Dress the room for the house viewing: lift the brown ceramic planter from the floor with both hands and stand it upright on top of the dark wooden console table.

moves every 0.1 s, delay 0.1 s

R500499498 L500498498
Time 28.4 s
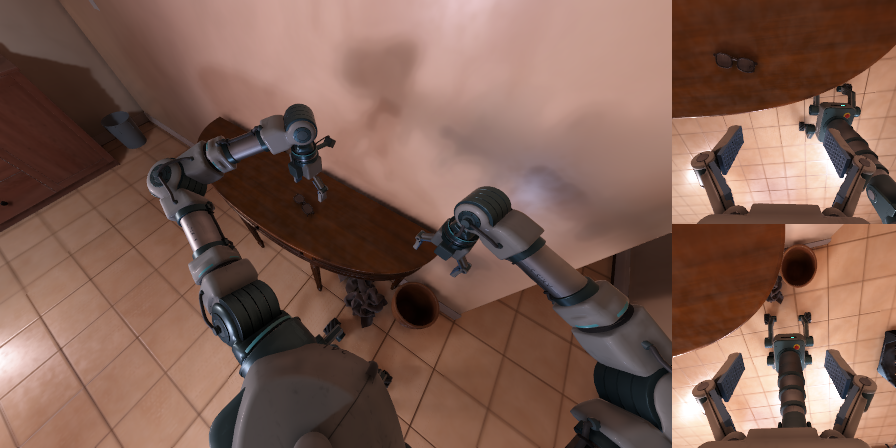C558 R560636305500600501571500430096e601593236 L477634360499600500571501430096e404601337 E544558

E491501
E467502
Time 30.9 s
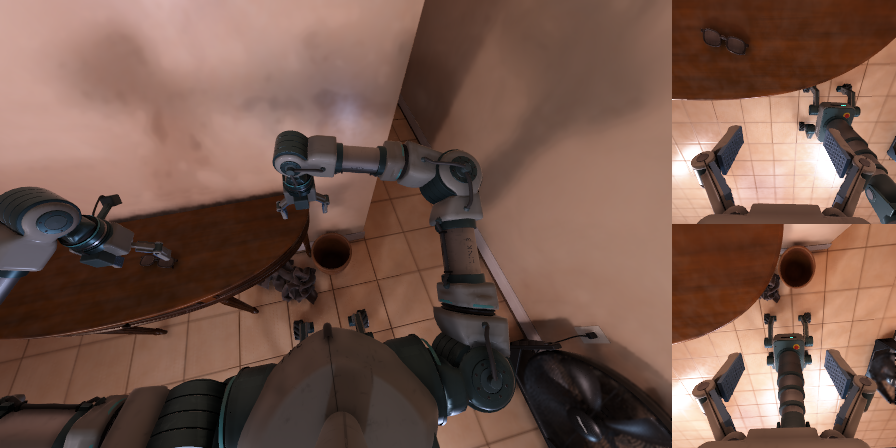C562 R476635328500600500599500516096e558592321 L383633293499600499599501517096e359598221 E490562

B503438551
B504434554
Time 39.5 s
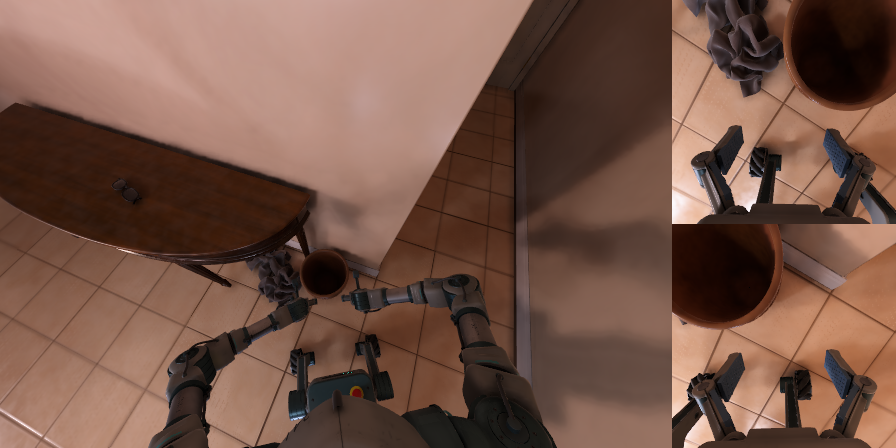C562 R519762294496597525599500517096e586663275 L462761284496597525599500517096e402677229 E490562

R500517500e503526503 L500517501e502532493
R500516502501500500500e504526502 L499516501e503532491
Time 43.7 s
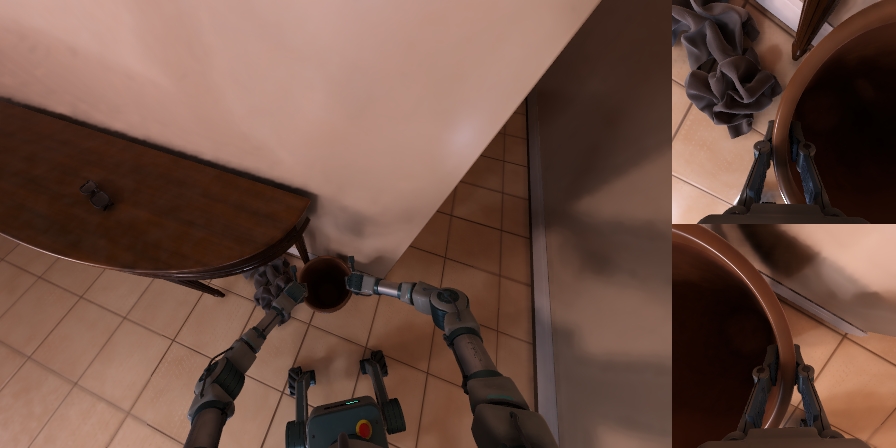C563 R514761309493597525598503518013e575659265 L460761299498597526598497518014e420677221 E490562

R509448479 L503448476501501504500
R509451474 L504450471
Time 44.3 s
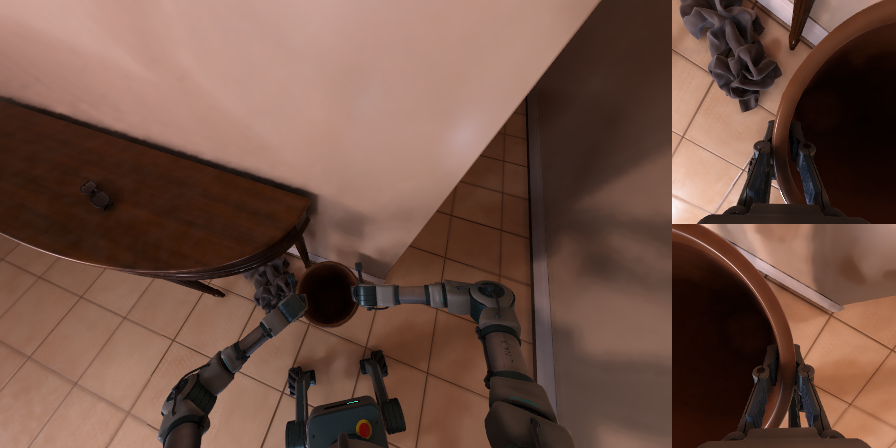C563 R518732292492596525598503518013e595647266 L464732281498597526598497518013e406675213 E490562

R508448479 L504444476e494493505
R507446483 L504443480e496493509
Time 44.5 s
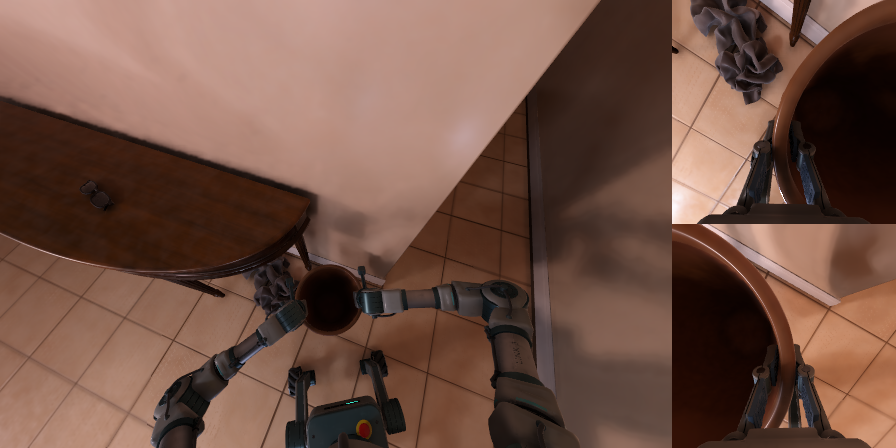C563 R519722286491596525598504518013e600644266 L465721275498597525598498518013e403674212 E490562

R506444487 L503442485e499492514
R504443493 L502440491e501489520
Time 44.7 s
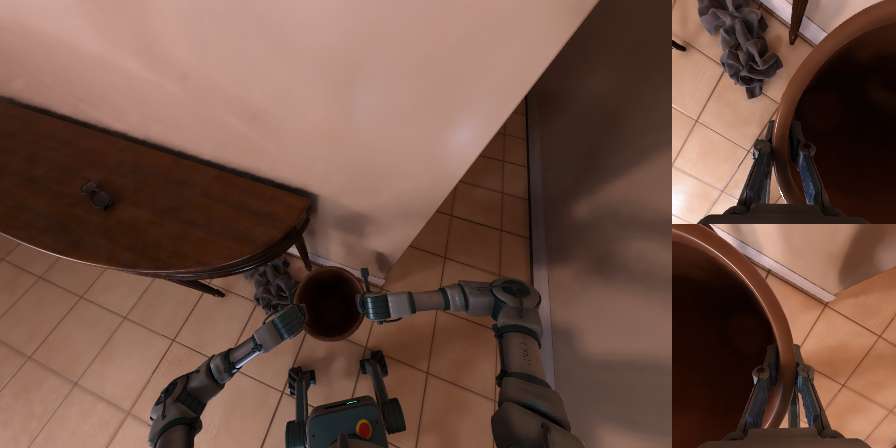C563 R520711282491597524598504518013e602640266 L466711271498597525598498518013e402672213 E490562

R503444496 L501440494e497480529
R502450499 L501446497e492472534
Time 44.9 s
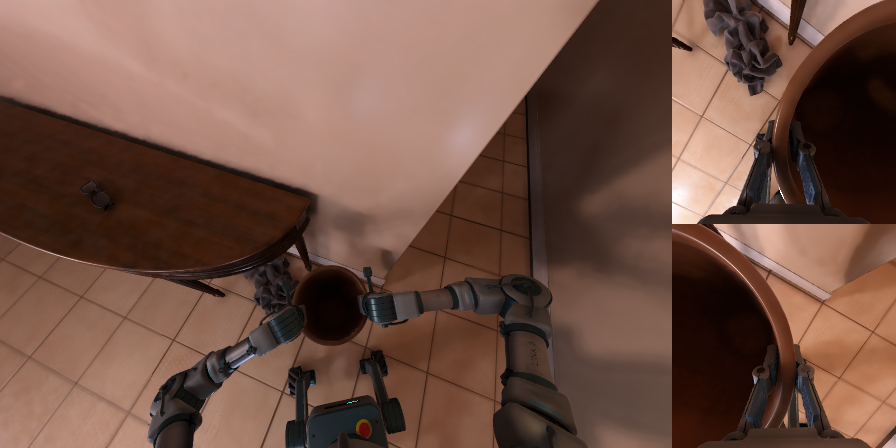C563 R521700280492597524598504518013e604635268 L467700269498597524598498518013e402671217 E490562

R502458501 L500454499e490469532
R501467501 L500464499e491473526
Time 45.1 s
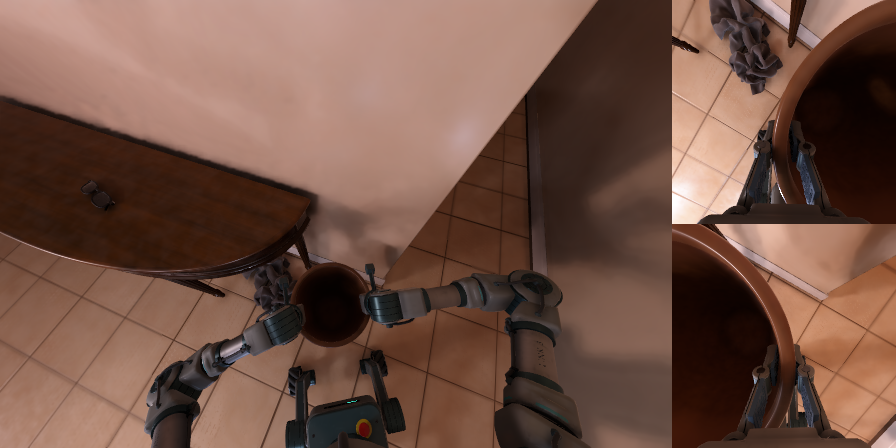C563 R521690279491597524598504518013e605631269 L467690268497597524598498518013e400665223 E490562

R501475501 L500471499e493477521
R501484501 L500481499502501502500e496485512
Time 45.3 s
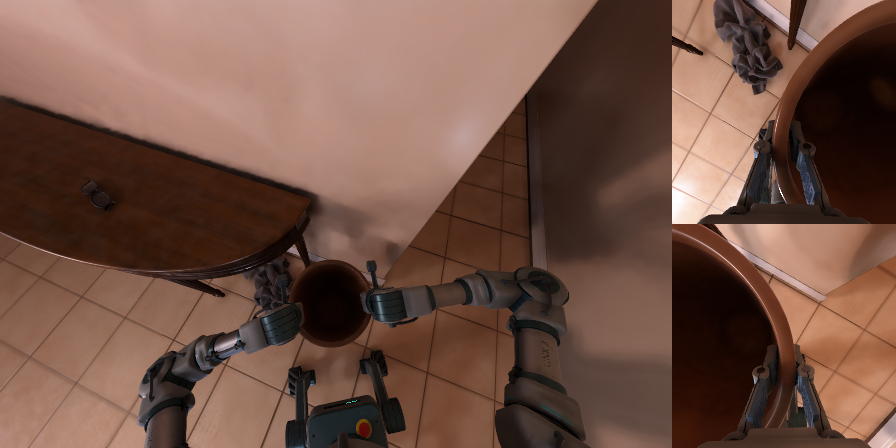C563 R521684279491597524598504518013e605628269 L467684268497597524598498518013e398659228 E490562

L500488499e499494506
Le500498503
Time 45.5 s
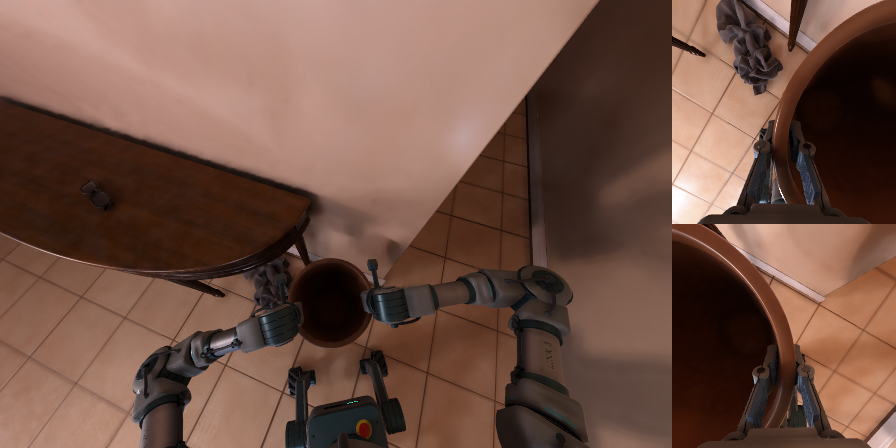C563 R521682279491596525598505518013e605626269 L466681268497597525598499518013e397656230 E490562

hold
hold
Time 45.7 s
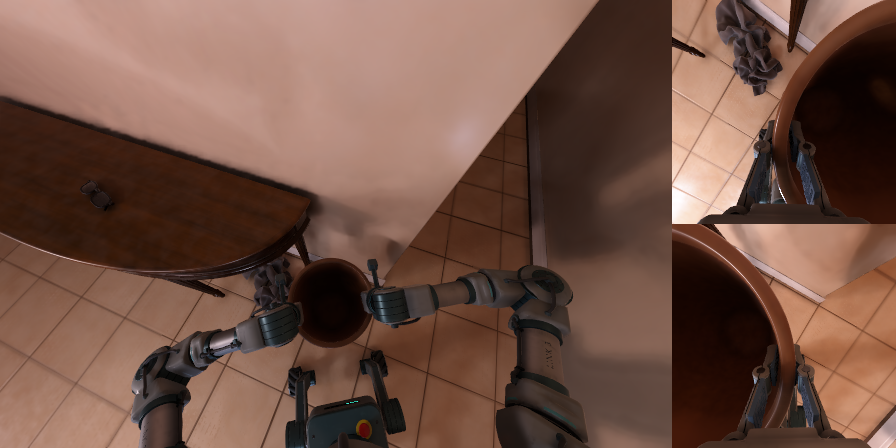C563 R521681279491596525598504518013e605626269 L466681268497597525598498518013e397656230 E490562

R501492500 L500489498
R501489500e491495504 L500486498e503494502
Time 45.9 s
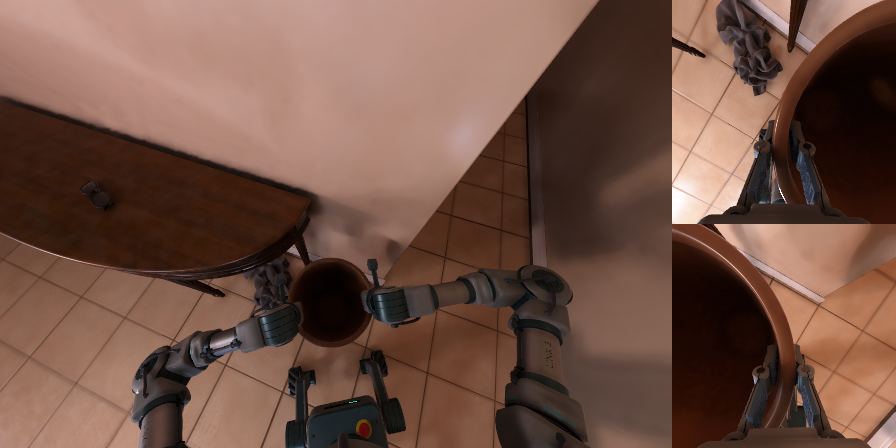C563 R521681279491596525598504518013e605626270 L466681268497597525598499518013e397656230 E490562

R501485500502501495500e491492502 L500481498502501502500e504491500
R501481500e491488501 L500478497e504488498
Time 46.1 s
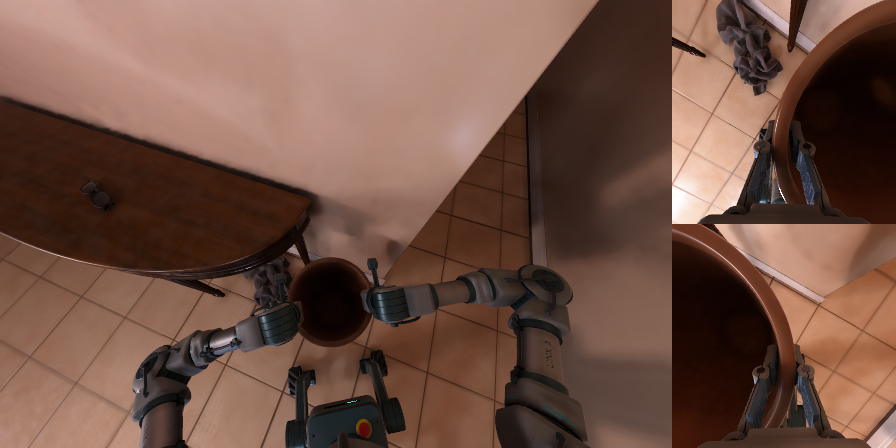C563 R521681280491596525598505518013e605626270 L466681269497597525598499518013e397656231 E490562

R501479499502501495500e490484501 L500477497e504485497
R501474499e490478500 L500474498e504480496
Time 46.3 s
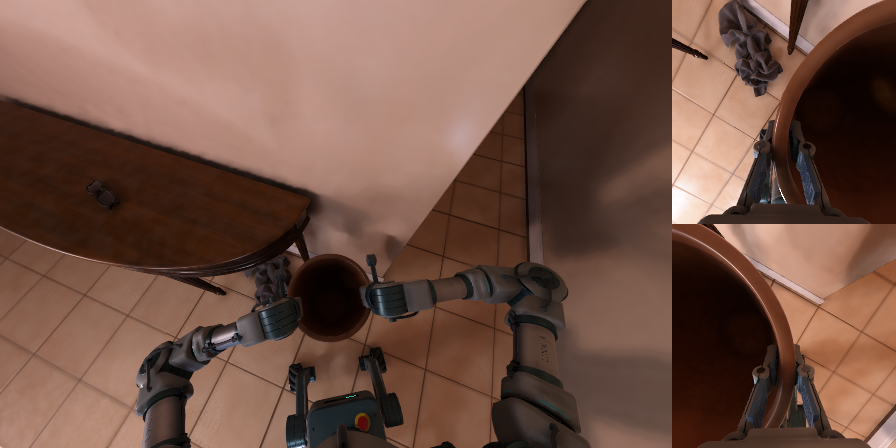C563 R520682283491596526598505518013e605628272 L466681272496596526598499518013e397658233 E490562

R501470499e491475499 L500470498e504476496
R501469499e491474499 L500468497e505475497
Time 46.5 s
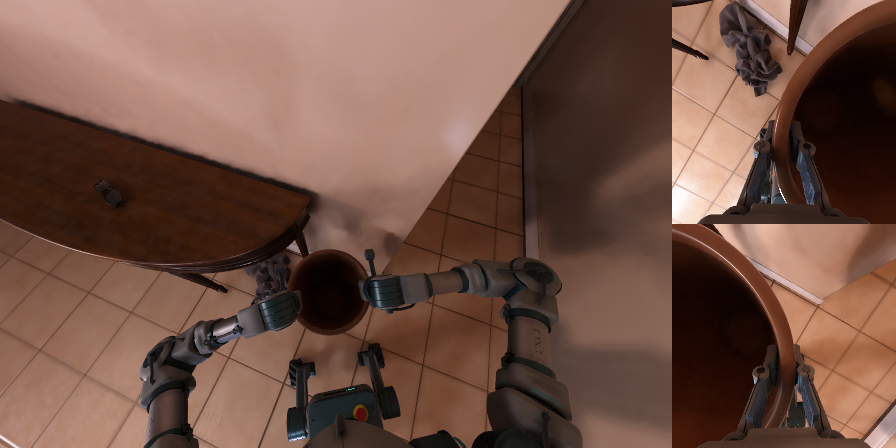C563 R520682288491596526598504518013e604628276 L465682277497596526598498518013e397659236 E490562

R501468499e492474499 L500467497e505475498
R501469499e492474499 L500468497e505475499
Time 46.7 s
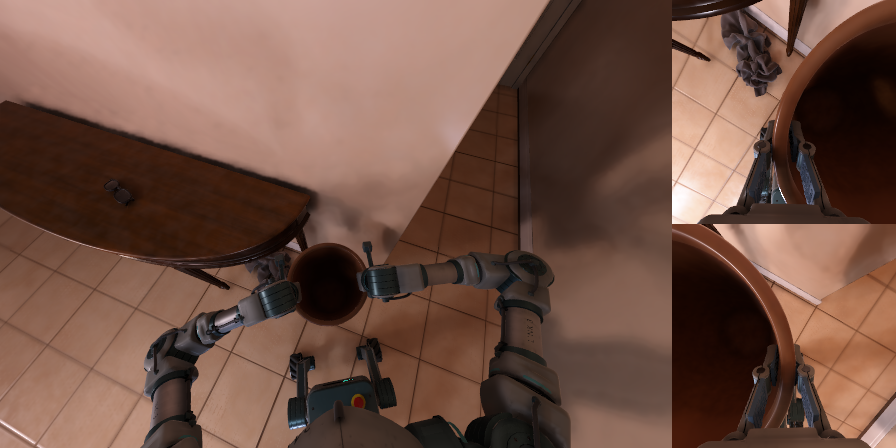C563 R519683294491596526598504518013e603629281 L464683284497596526598498518013e397660241 E490562

R501470499e491474499 L499469497502501503500e504475498
R501473499e491475499 L499472497e503475497
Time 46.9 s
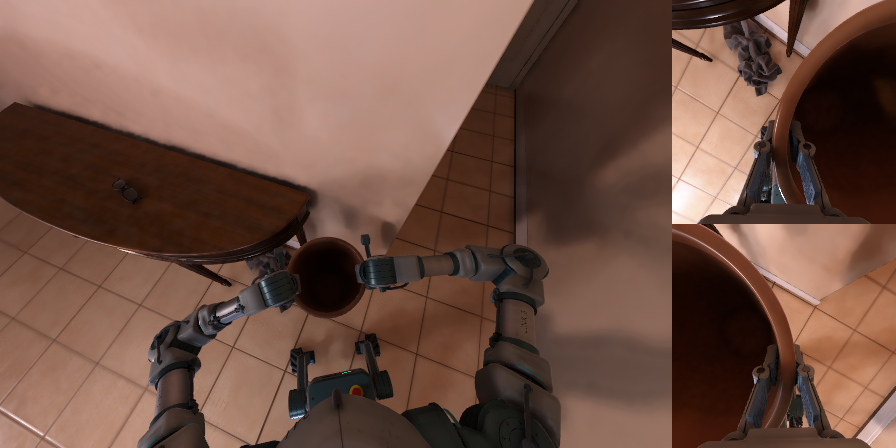C563 R518683300491596526598504518013e602630284 L463683289497596526598498518013e397661246 E490562

R501472499e491474499 L499471498e503474498
R501472499e491475499 L499471497e503474498
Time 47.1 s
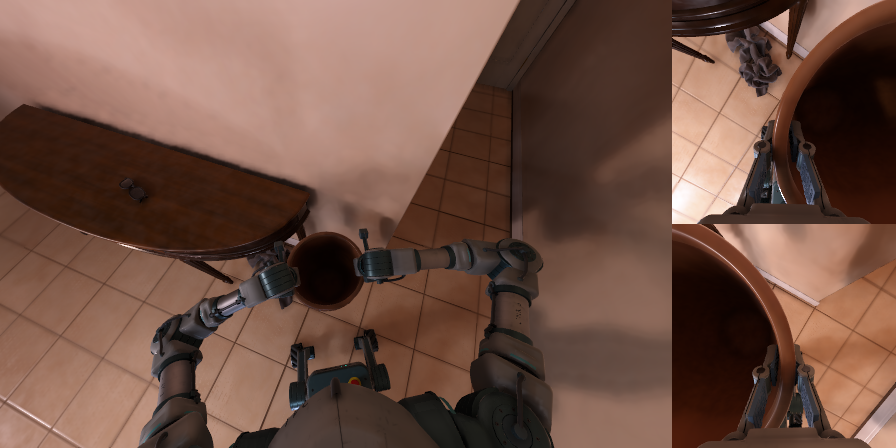C563 R517684305491596527598504518013e601630288 L462684294497596527598498518013e396662249 E490562

R501472499e491474499 L499471497e503474498
R501474499e491475499 L500473497e503475498
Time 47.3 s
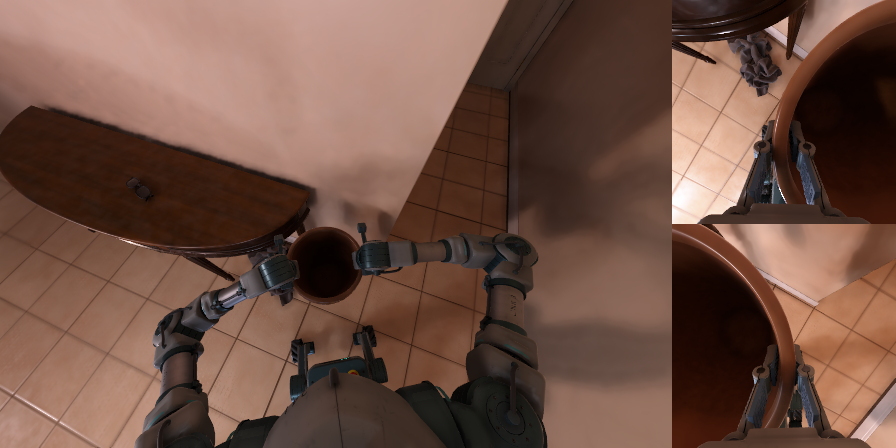C563 R516685310491596526598504518013e600631292 L461685299497596527598498518013e395662253 E490562

R501474499e491475499 L500473497e503475498
R501473499e491474500 L500471497501501502500e503474498
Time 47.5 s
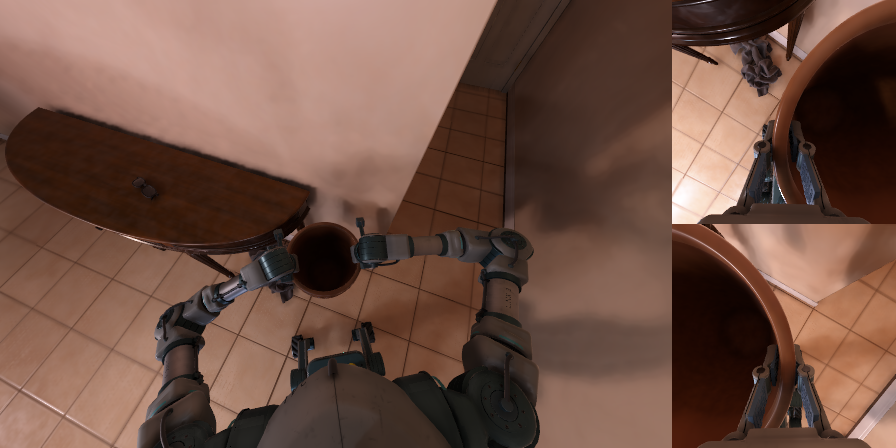C563 R515686315491596527598504518013e599631296 L460686304497596527598498518013e395663257 E490562

R501473499e491474500 L499471497e503475498
R501474498e491476500 L499473497e503476498
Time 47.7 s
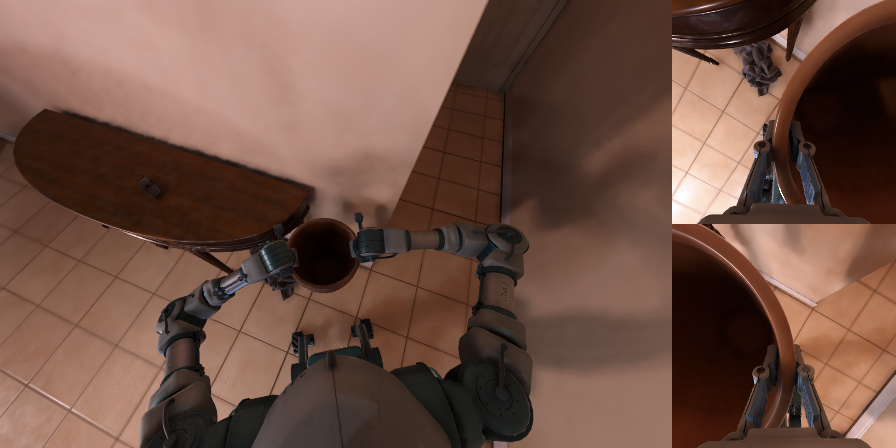C563 R514686320491596526598504518013e598631299 L460686309497596527598498518013e395663260 E490562

R501473499e491476500 L499472497e503475499
R501473499e491475500 L499472497e503475499
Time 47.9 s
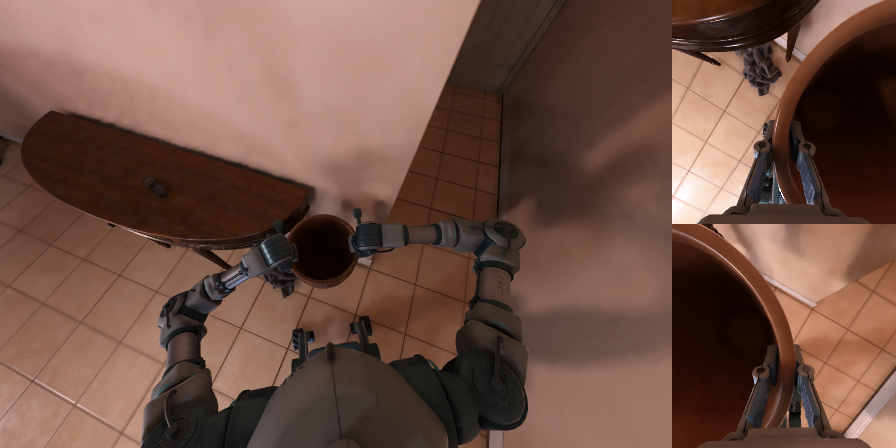C563 R513687324491596526598504518013e598631302 L459687313497596527598498518013e394663264 E490562

R502474499e492476500 L500472497e504475499
R502473498e492475500 L500471497e504475500
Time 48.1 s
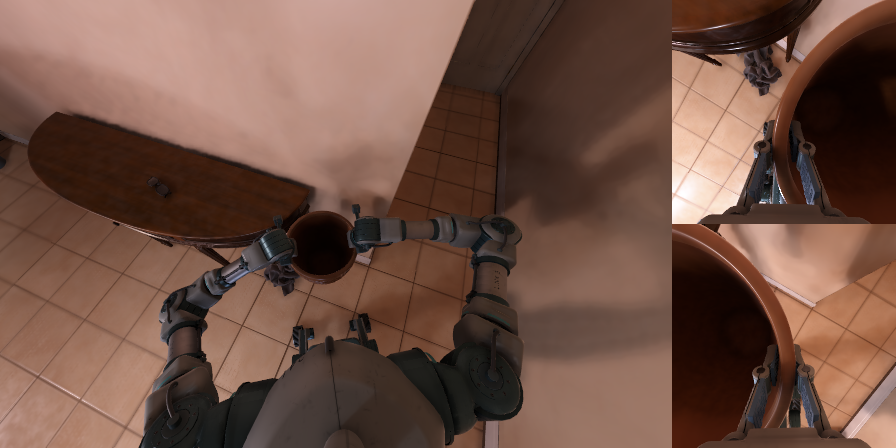C563 R513687328491596526598504518013e597631305 L458687317497596527598498518013e394663266 E490562

R502473498e491475501 L500471497e503475500
R501474499e491476501 L499472497e503476500
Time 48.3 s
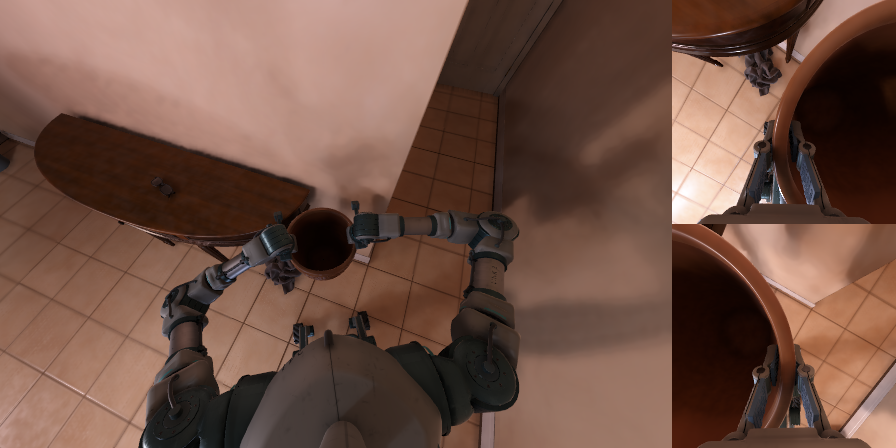C563 R512688331491596526598504518013e596631308 L458688321497596527598498518013e394663269 E490562

R501475499e491477501 L499473497501501502500e503477499
R501475499e491477501 L499473497e503477499
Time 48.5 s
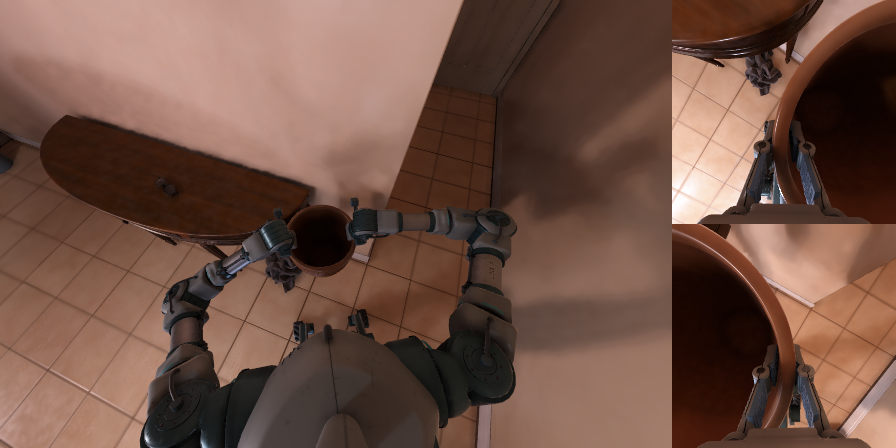C563 R512688335491596526598504518013e596631310 L457688324497596527598498518013e394663272 E490562

R501473499e491476501 L499472497e503476500
R501473499e491476502 L499472497e503476500
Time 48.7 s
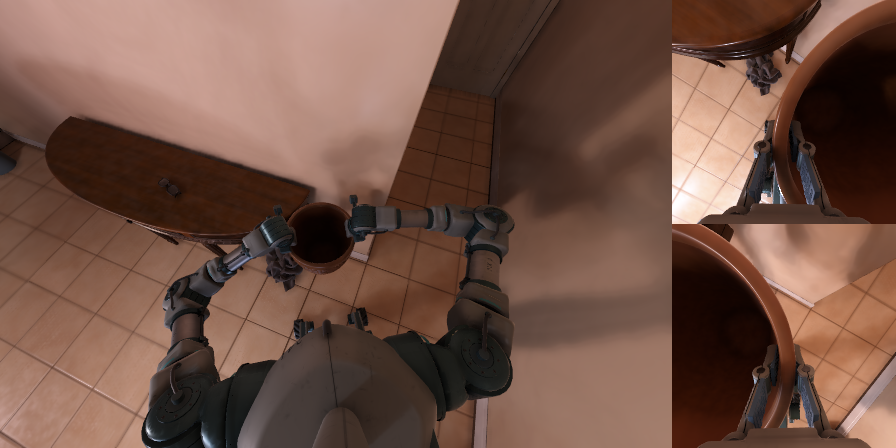C563 R511689338491596526598504518013e595631312 L457689327497596526598498518013e393664274 E490562

R501474499e491477502 L499473497501501502500e503477500
R502475498e492478502 L499473496e503477501
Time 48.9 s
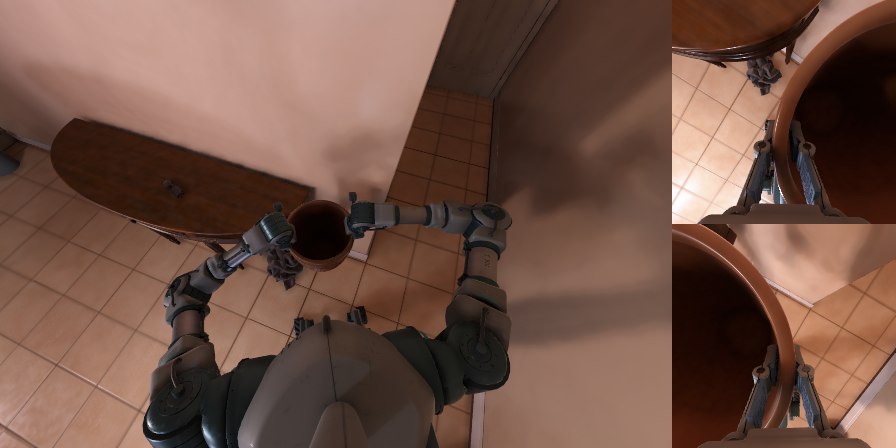C563 R511689340491596526598504518013e594631314 L456689330497596526598498518013e393664276 E490562

R502474499e492478502 L499472497e503477502
R502475499e492478502 L499474497e503478501
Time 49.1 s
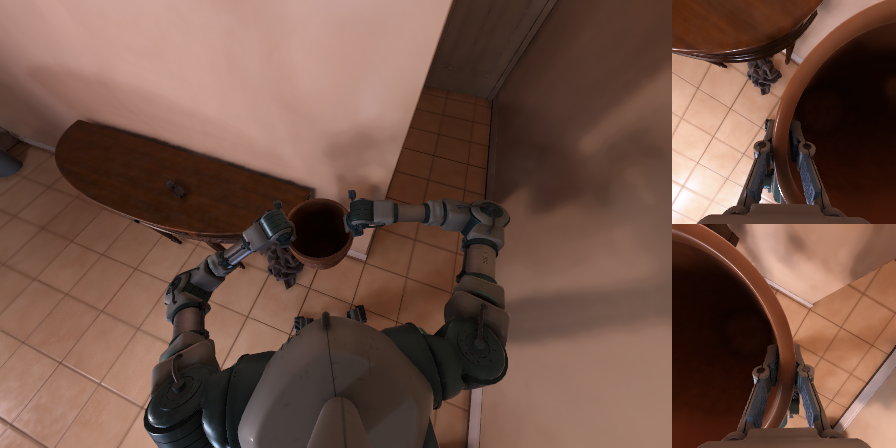C562 R510689342491596526598504518013e594631316 L456689332497596526598498518013e393664277 E490562

R501475499e491478502 L499474497e503478501
R501474499e491477502 L499472497e504478501
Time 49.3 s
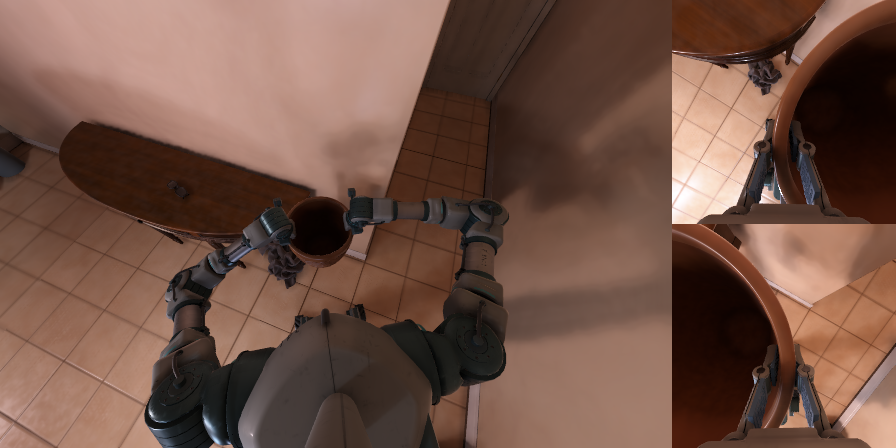C562 R510689344491596526598504518013e593631317 L456689334497596526598498518013e393664279 E490562

R501474499e492477502 L499472497e504477501
R502474499e492477502 L500472497e503477501
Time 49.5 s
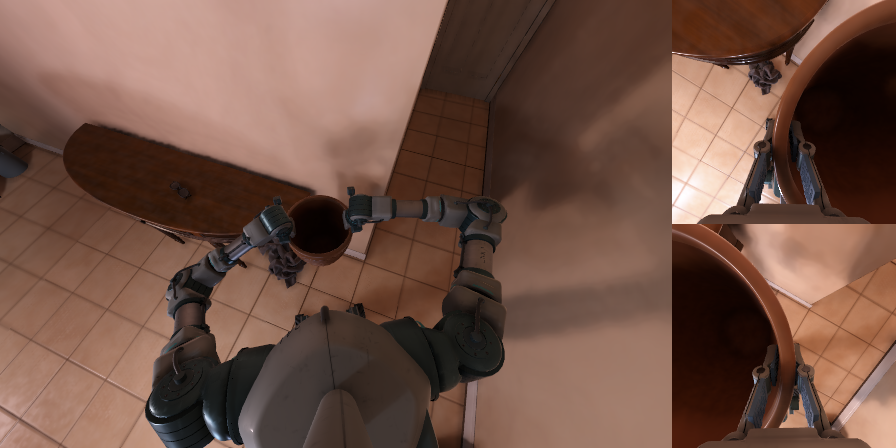C563 R510689346491596526598504518013e593631319 L455689335497596526598498518013e393664280 E490562

R502473499e491477503 L500472496500501502500e503477502
R501473499501501495500e491477503 L499472496e503478502
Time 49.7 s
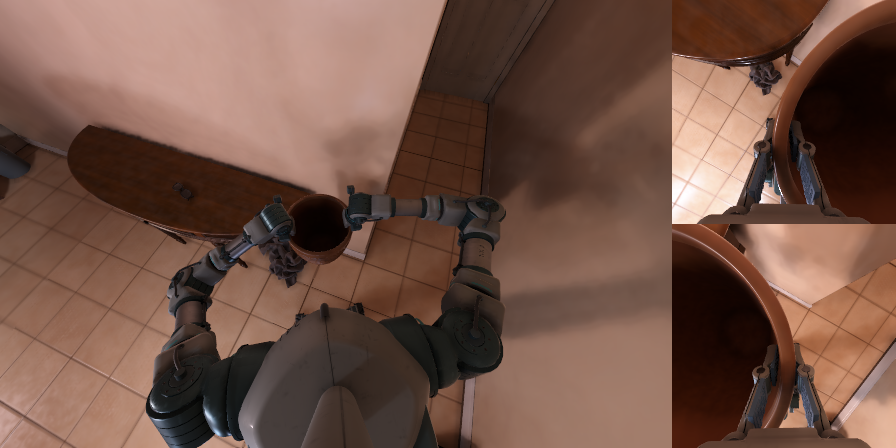C562 R509690348491596526598504518013e593632320 L455690337497596526598498518013e393664281 E490562

R501474499e491477503 L499472497e503478501
R501472499e492477503 L499471497e504477502
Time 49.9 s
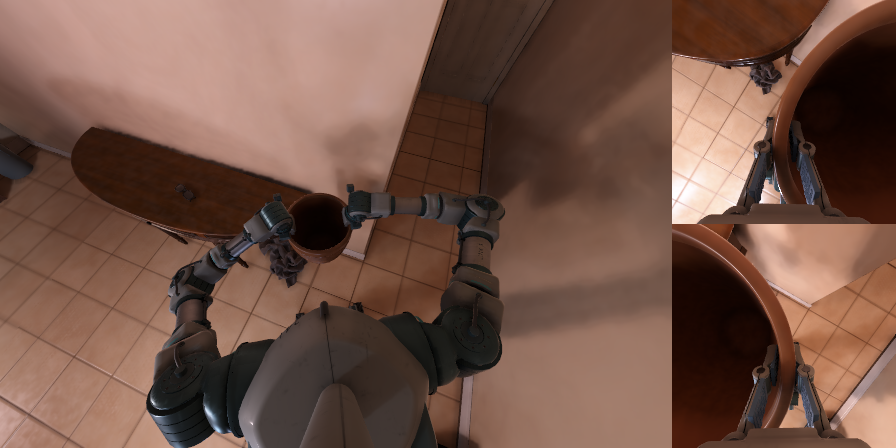C562 R509690349491596525598504518013e592631321 L455690338497597526598498518013e394665282 E490562

R502472498e492477503 L499471496e504478502
R501474498e491477504 L499472496e504479502
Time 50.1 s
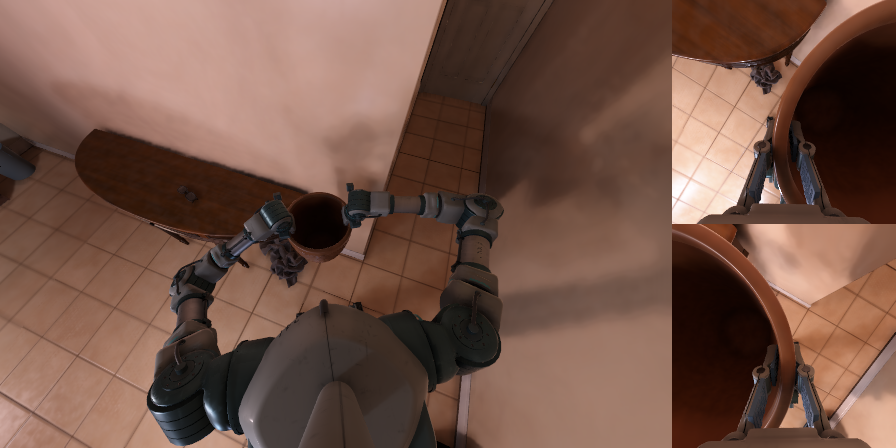C562 R509690350491596525598504518013e592632321 L455690339497597526598498518013e394665282 E490562

R501478499e492480503 L499476497e504480501
R502480499e492482503 L499479497e504482500
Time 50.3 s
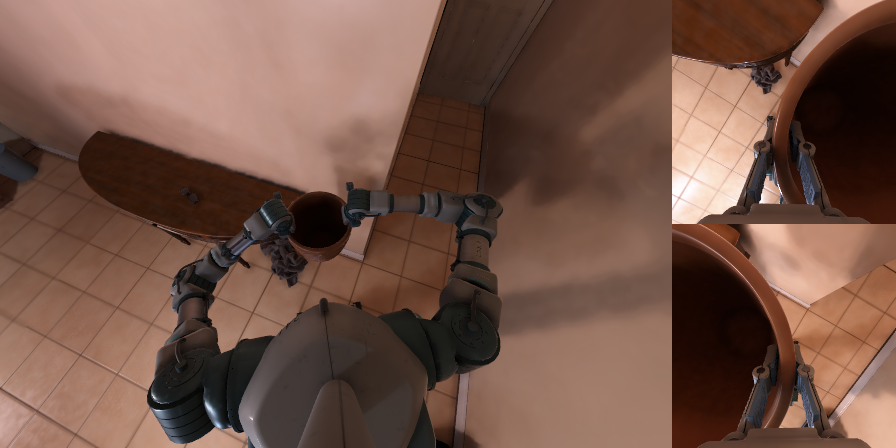C562 R509690351491596525598504518013e592632322 L454690340497597526598498518013e394666283 E490562

R502483499e492486504 L499482497e504487501
R501487498e491492504 L499485496e504494501
